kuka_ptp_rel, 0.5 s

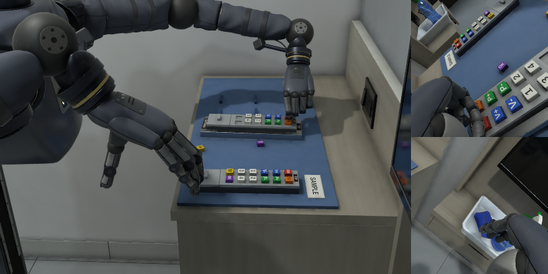R joints 102 104 -64 144 -85 86 -139, 319 -347 260, 0 0 -100, 100 0 0, 96, tips 15 -12 123, 21 106 124, 4 106 125, -13 107 122, -28 104 102. L joints 82 40 -93 52 130 -80 -94, 604 274 42, 0 -3 -100, 15 99 -3, 0, tips 17 -40 105, 19 -52 106, 7 -43 72, -10 -40 64, -21 -39 58. Torso joints 613. Base. Camera 403 -959 643, -1 89 -47, 100 0 -3

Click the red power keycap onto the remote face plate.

R: PTP_REL {A1 -0.06, A2 0.10, A3 -0.14, A4 0.02, A5 -0.11, A6 -0.15, A7 -0.07}
L: PTP_REL {A1 1.29, A2 -1.06, A3 0.43, A4 -0.58, A5 -0.48, A6 -4.04, A7 -2.26}
L: SET_thumb({thumb_x -0.6, thumb_y 9.5, thumb_z 2.6})
L: SET_index({index_x -0.8, index_y -11.6, index_z 2.7})
L: SET_middle({middle_x 0.1, middle_y -0.2, middle_z 1.0})
L: SET_ring({ring_x 0.1, ring_y 0.1, ring_z 0.1})
L: SET_little({little_x -0.5, little_y -0.6, little_z 0.8})
